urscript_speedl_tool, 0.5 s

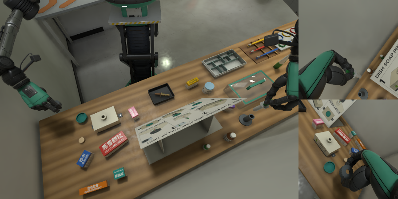R -454 544 264, -1 100 0, 73 1 -69, 34, tips 15 22 124, 23 71 125, 7 72 124, -10 43 56, -22 42 51. L 377 411 200, 0 100 0, -3 0 100, 0, tips 16 -40 124, 24 -51 125, 6 -59 126, -10 -43 56, -22 -42 51. Base. Camera 1517, -4 89 46, 100 4 0

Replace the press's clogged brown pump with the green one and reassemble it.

speedl(in_tool([0.000, 0.000, 0.000, 0.00, 0.00, 0.00]), a=5) # right
rq_move(203) # right
set_thumb([0.000, 0.004, -0.002]) # right
set_index([0.000, 0.000, 0.000]) # right
set_middle([0.000, 0.000, 0.000]) # right
set_ring([0.000, 0.000, 0.000]) # right
set_little([0.000, 0.000, 0.000]) # right
speedl(in_tool([0.158, -0.049, -0.161, 0.00, 0.00, 0.06]), a=5) # left
rq_move(255) # left
set_thumb([-0.003, 0.002, 0.002]) # left
set_index([0.000, 0.000, 0.000]) # left
set_middle([-0.001, 0.002, -0.002]) # left
set_ring([0.000, 0.000, 0.000]) # left
set_little([0.000, 0.000, 0.000]) # left
set_base([0.000, 0.000, 0.000])
